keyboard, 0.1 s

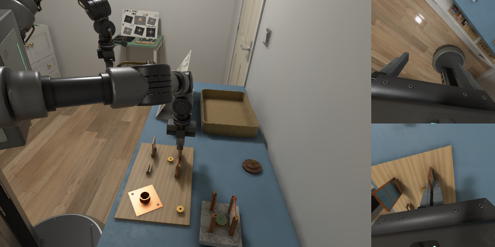R 18 602 718, 0 100 0, 100 0 -7, 3. L -342 435 1052, 0 100 0, 40 0 -92, 110. Base. Camera 667, 4 56 83, 100 -7 0

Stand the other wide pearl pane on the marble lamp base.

R> r11 x3
